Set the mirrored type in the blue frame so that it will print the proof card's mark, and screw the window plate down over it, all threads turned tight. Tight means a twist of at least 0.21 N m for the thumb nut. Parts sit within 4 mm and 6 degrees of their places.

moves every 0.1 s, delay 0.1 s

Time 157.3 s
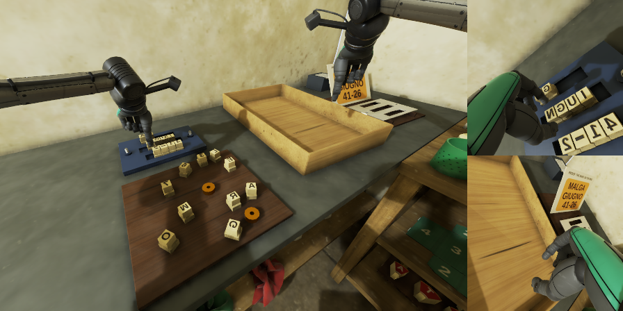C536 R570540380501600498546501589020t516522624i515571626m507543574r490541566l478539560e574508276 L433567371498600501552502415020t515478624i515429626m506457574r490459566l479460559e401515276 E503514

L513486488500509500500e492493492
L520490481500515500500e489493488
L529493473500521500500e485496487
L536498466499527499500e482501485
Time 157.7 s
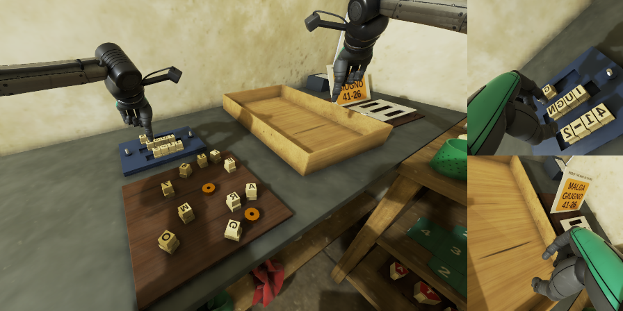C536 R570540380501600499546501589020t516522624i515571626m507543574r490541566l478539560e574508276 L437561367498600502542503409020t515478624i515429626m506457574r490459566l479461559e398512273 E503514

L542496463499531499500e483500485
L543500460498533499500e485503487
L541500462499531499500e490503491
L535504467499526499500e492503493
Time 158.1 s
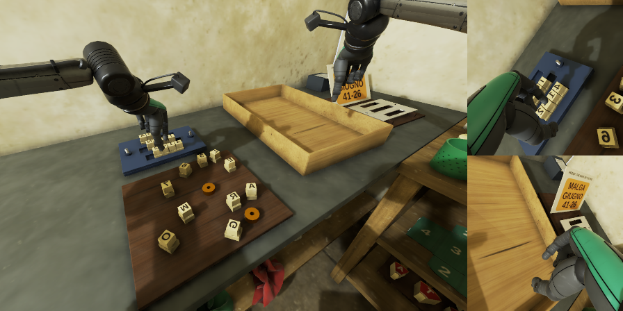C536 R570540380501600499546501589020t516522624i515571626m507543574r490541566l478539560e574508276 L453560352499600502502502400020t515478624i515429626m506457574r490459566l479461559e392513267 E503514

L528506476499520499500e495503496
L520508483499514499500e497505499
L511509489499509500500e499505501
L505505495
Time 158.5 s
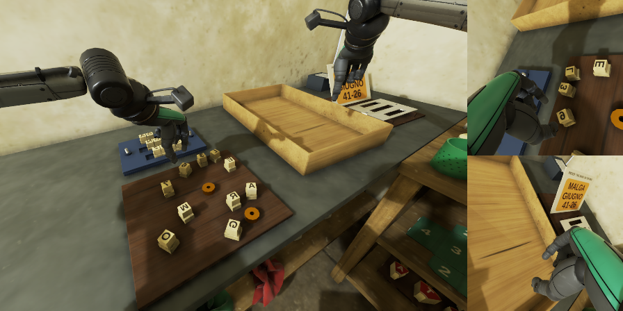C536 R570540380501600498546501589020t516522624i515571626m507543574r490541566l478539560e574508276 L465562341499600501473501404020t515478624i515429626m506457574r490459566l479461559e389513265 E503514

hold
hold
hold
L500503500499500499500
